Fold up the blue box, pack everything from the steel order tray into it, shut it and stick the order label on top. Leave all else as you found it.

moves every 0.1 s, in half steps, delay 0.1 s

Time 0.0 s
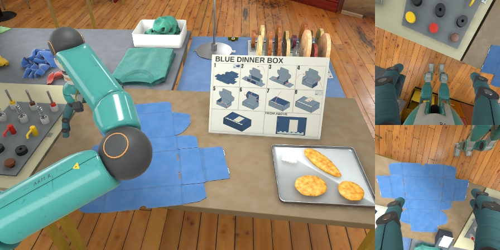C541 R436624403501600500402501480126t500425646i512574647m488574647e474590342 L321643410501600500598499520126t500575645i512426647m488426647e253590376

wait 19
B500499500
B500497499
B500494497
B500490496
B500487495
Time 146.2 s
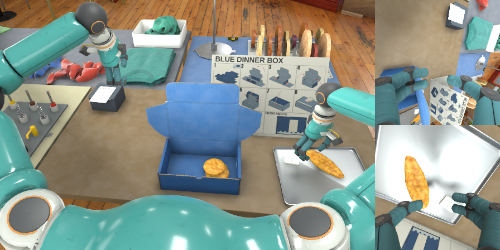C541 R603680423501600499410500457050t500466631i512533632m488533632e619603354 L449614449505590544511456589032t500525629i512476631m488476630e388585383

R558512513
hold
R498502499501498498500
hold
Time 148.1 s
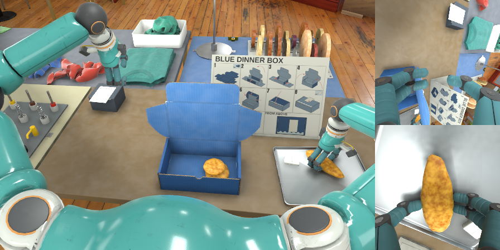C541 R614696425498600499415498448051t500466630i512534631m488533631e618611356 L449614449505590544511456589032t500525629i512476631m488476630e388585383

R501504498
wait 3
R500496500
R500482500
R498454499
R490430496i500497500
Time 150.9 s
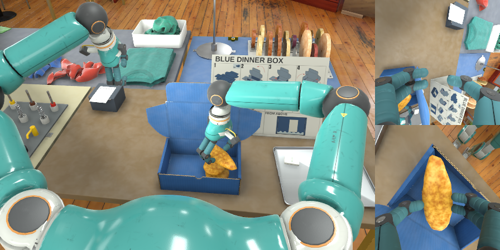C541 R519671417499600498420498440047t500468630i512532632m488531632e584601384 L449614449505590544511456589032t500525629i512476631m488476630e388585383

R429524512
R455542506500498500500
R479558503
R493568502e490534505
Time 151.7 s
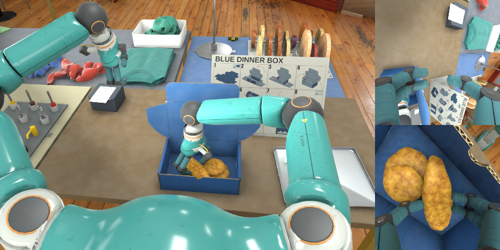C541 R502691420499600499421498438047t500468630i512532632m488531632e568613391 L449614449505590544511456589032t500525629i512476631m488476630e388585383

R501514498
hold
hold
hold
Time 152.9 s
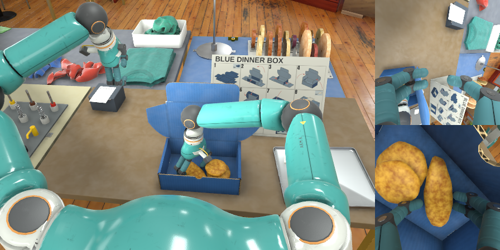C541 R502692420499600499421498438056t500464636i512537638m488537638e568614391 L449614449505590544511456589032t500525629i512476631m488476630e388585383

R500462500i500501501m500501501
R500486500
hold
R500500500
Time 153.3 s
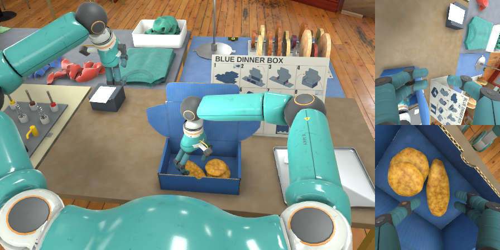C541 R502685420498600499421498438063t500460640i512539641m488539641e569610390 L449614449505590544511456589032t500525629i512476631m488476630e388585383

R500494500t500502497i500498496m500498496
R500460500t500503498i500498500m500498500
R503424500t500508497i500495500m500495500e507452495
R518424497500506500500t500501500i500499500m500499500
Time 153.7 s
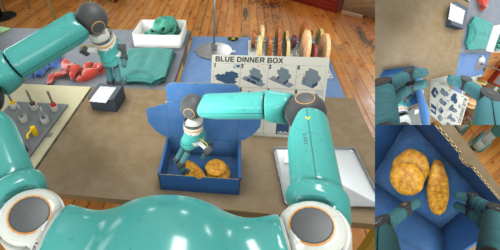C541 R502681420498600499421498438059t500461638i512538639m488538639e569608390 L449614449505590544511456589032t500525629i512476631m488476630e388585383

R541444493501512498500t500505499i500495498m500495498
R566472488500518500500t500508498i500492497m500493497
R587492485500524500500t500510497i500492497m500492497
R597504483498528499500t500494499i500505499m500504499
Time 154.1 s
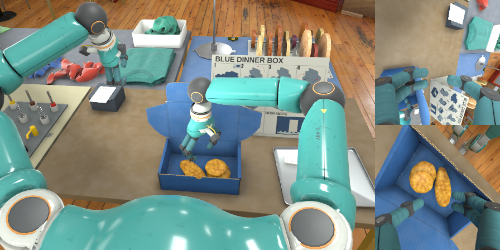C541 R511669418498600500417498445048t500468637i512532638m488533638e578600387 L449614449505590544511456589032t500525629i512476631m488476630e388585383

R597504483498528499500t500490501e578490456
R595502485500528500500i500507501e575488451
R594504484500528500500e572492448
R594508486497528500500t500499500e566498449
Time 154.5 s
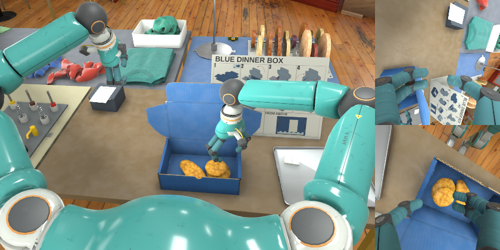C541 R532669415498600500407499464056t500463636i512536637m488535637e596598377 L449614449505590544511456589032t500525629i512476631m488476630e388585383

R594508492498528499500e559498448
R591512508500528500500e544500456
R585520524500528500500
R583528535500528500500
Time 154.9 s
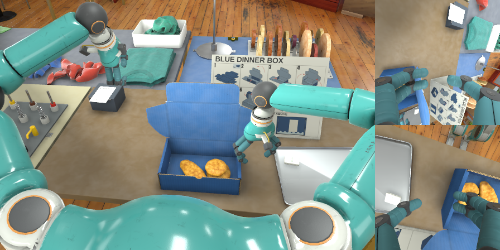C541 R553671413498600500401498485057t500462636i512537637m488536637e609598366 L449613449505590544511456589032t500525629i512476631m488476630e388585383

R584528541500528500500
R585528542500528500500
R584528541501526498500
R581528541501526498500
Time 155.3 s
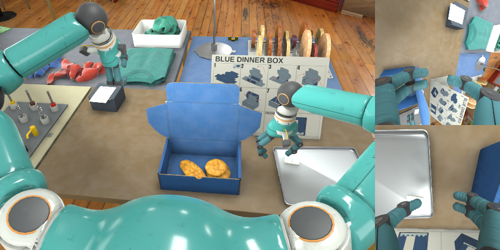C541 R572677422498600500400498507057t500462636i512537637m488536637e613602362 L449614449505590544511456589032t500525629i512476631m488476630e388585383

R576526540500526500500
R547516525500516500500
R515506507
hold
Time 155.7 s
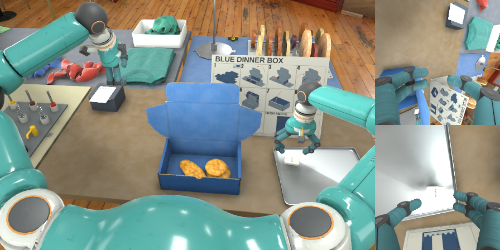C541 R587682429498600500403498524057t500462636i512537637m488536637e613606362 L449614449505590544511456589032t500525629i512476631m488476630e388585383

hold
R502524501500504500500e496502505
R506548502500506500500
R504546501500504500500
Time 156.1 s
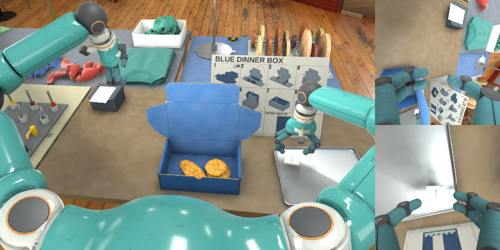C541 R587684429498600500403498525057t500462636i512537637m488536637e613606362 L449614449505590544511456589032t500525629i512476631m488476630e388585383

R501534498
R500524500
R500522500
hold
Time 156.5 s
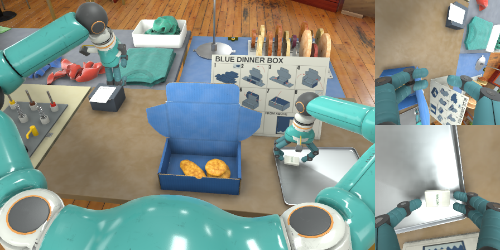C541 R588693429498600500404498527057t500462636i512537637m488536637e613609363 L449614449505590544511456589032t500525629i512476631m488476630e388585383

hold
R500500500
hold
Rt500502498i500496495m500496495
R500504500t500506493i500495493m500495493
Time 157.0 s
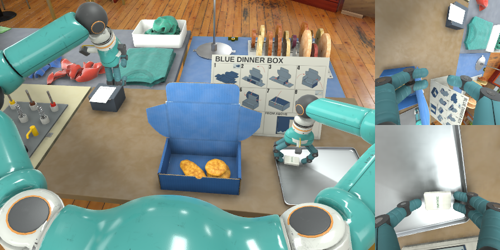C541 R588694429498600500404498526057t500462636i512536637m488536637e612610364 L449614449505590544511456589032t500525629i512476631m488476630e388585383

R500508500t500505494m500496495
R500508500i500496498m500496498
R500506500i500496500m500496500
Rt500497505i500500499m500499500
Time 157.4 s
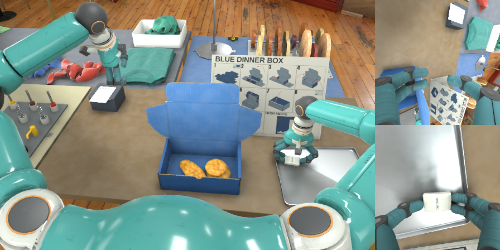C541 R588695430498600500404498526047t500467630i512531631m488531631e612611364 L449614449505590544511456589032t500525629i512476631m488476630e388585383

R500504500t500501504i500499499m500498499
Rt500505502i500498499m500497499
Rt500506500i500497499
R500502500500502500500t500506498i500495499m500495499
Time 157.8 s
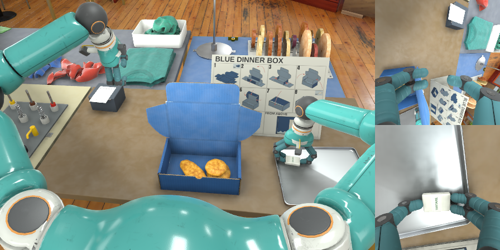C541 R588696429498600500404498527046t500466633i512530630m488530631e612611364 L449614449505590544511456589032t500525629i512476631m488476630e388585383

R497494500t500506496
R497480500500500500500
R498452499
R493432496
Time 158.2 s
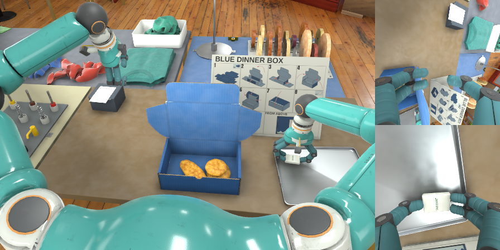C541 R588693429499600500404498527043t500468631i512529630m488529631e612610364 L449614449505590544511456589032t500525629i512476631m488476630e388585383

R471434485i500496499m500495499
R444450473500502500500t500505497i500494498m500493498e501464493
R427462463498504499500
R416470459499504502500
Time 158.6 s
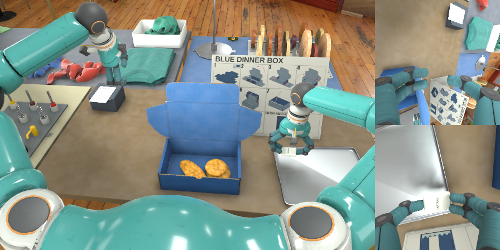C541 R579680425499600501404498528043t500468630i512528630m488528631e614603361 L449614449505590544511456589032t500525629i512476631m488476630e388585383

R415474458499504502500
R415474458
R412474461500504500500
R411478465
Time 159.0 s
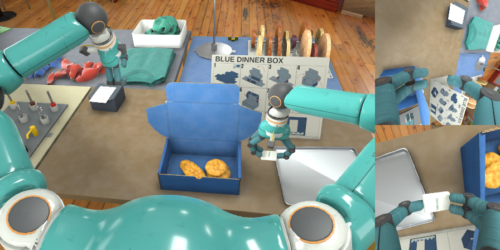C541 R560674416499600501405498531043t500468629i512528630m488528631e612599363 L449614449505590544511456589032t500525629i512476631m488476630e388585383

R408486475497504500500e460490540
R404494485497504500500e450492549
R403498493500504500500e441500552
R402502497500504500500e438504550
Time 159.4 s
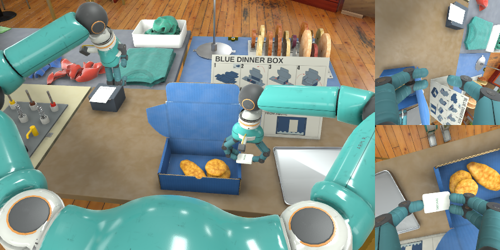C541 R539671411499600500406499534043t500468629i512528630m488528631e603597371 L449614449505590544511456589032t500525629i512476631m488476630e388585383

R401500501e428504549
R402504500499504502500e425506546
R413516499e432510539
R430528498502502501500
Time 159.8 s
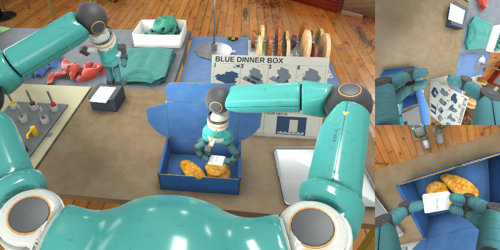C541 R517672411499600500407499536043t500468629i512528630m488528631e587598382 L449614449505590544511456589032t500525629i512476631m488476630e388585383

R457542500502502501500
R482558500
R494564500
R500560500
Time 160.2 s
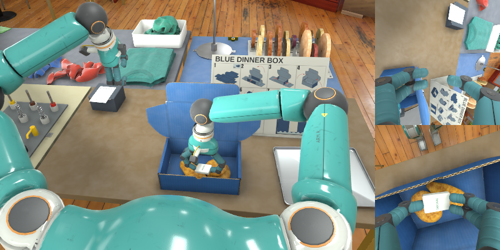C541 R509682411498600500407498537043t500468629i512528630m488528631e578604387 L449614449505590544511456589032t500525629i512476631m488476630e388585383

R500546500
R500530500
R500514500
Rt500505499m500493498
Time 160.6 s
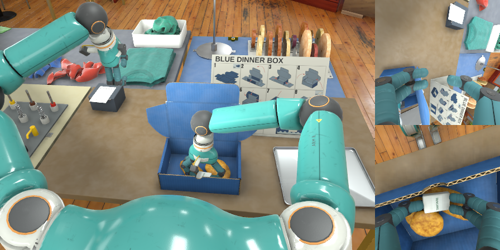C541 R509691411498600500407498537043t500468629i512528630m488527630e577610388 L449614449505590544511456589032t500525629i512476631m488476630e388585383

hold
hold
Rt500505499i500496499m500496499
R501500498t500502500i500499500m500499500
R501496498t500499501i500501500m500501500
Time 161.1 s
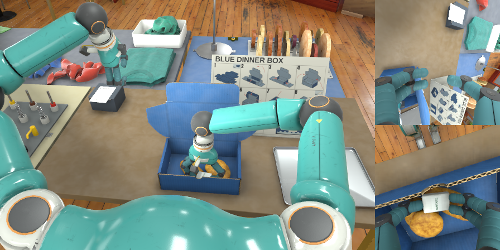C541 R509691411498600501407498537043t500467630i512527630m488527630e577611388 L449614449505590544511456589032t500525629i512476631m488476630e388585383

R503492500t500498503i500503500m500502500
R502488501t500497505i500504500m500504500
R500480500t500496507i500505503m500505502
R498452499t500497504i500507507m500508507e503466497
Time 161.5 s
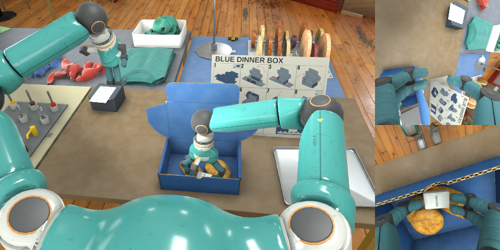C541 R509689411498600500407498537049t500464634i512530630m488530630e578610388 L449614449505590544511456589032t500525629i512476631m488476630e388585383

R500422500t500499500
R500408500
R500416500t500500499
R500448500
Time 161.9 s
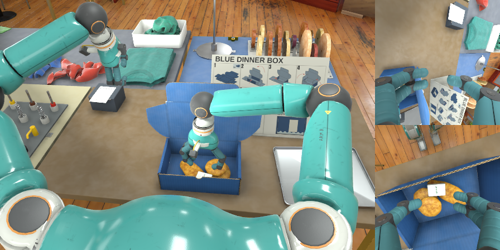C541 R509672411498600501407498537057t500463636i512537637m488537637e579601387 L449614449505590544511456589032t500525629i512476631m488476630e388585383

R500482500
hold
hold
R545490500503472500500t500502498i500496494m500496494 Lt500495500i500504500m500504500
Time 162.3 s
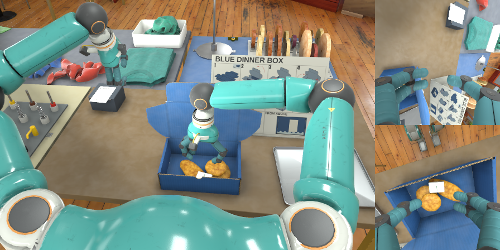C541 R509668411498600500407498537058t500462636i512537637m488537637e579598386 L449614449505590544511456589032t500525629i512476631m488476630e388585383

R589480498504442501500t500512494i500488494m500488494e582486457 L507500498t500496499i500502499m500502499
R606476497506432502500i500488495m500488495e594486444 L542500494t500490496i500507497m500507497
R606478497506432502500i500491498m500491498e591492438 L580500490t500499499i500502499m500501499
R606478497506432502500e586494432 L594502489t500494497i500507498m500506498
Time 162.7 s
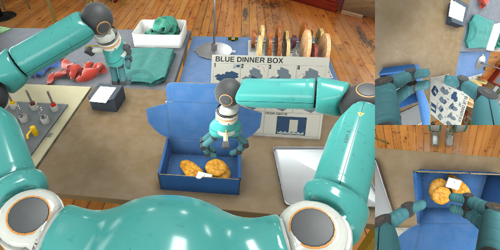C541 R528664411496600503400496497036t500473630i512526631m488526631e593596378 L455614448505590544511456589021t500518627i512481629m488481629e390585384

R603478500503430503500t500502499e576498431 L596502488t500502503i500500502m500500502
R596480515504430501500t500502500e557498441 L596498488t500499500i500502500m500502500
R589490532506432502500e537502458 L594502489t500503502i500498502m500498502
R580494557506432502500 L594502489498500499500m500499501
